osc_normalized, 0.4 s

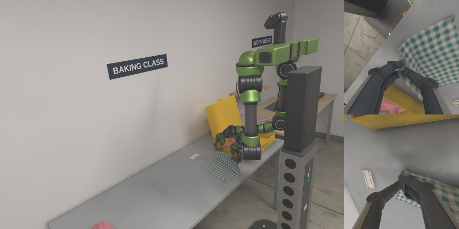R 519 -28 106, 29 6 -96, -95 -10 -29, 0, tips 0 -3 145, 12 2 147, -12 6 147. L 296 22 105, 5 -19 -98, 77 63 -8, 0, tips 0 5 145, 12 -3 147, -12 -2 147. Base. Camera -569 1331 1040, 73 -61 -32, -66 -74 -10

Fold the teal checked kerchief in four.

[0.047, 0.219, -0.039, 0.000, 0.000, 0.000, 1.00, 0.000, 0.000, 0.000, 0.000, 0.000, 0.000, 0.000, 0.000, 0.000, 0.053, 0.217, -0.040, 0.000, 0.000, 0.000, 0.99, 0.000, 0.000, 0.000, 0.000, 0.000, 0.000, 0.000, 0.000, 0.000, 0.000, 0.000, 0.000]
